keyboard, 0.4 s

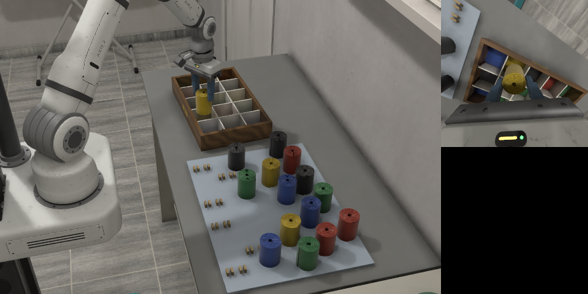R -62 893 1459, 0 100 0, -75 0 66, 49. Base. Camera 1804, -1 60 80, 100 1 0

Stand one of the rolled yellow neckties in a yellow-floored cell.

> f22 x2
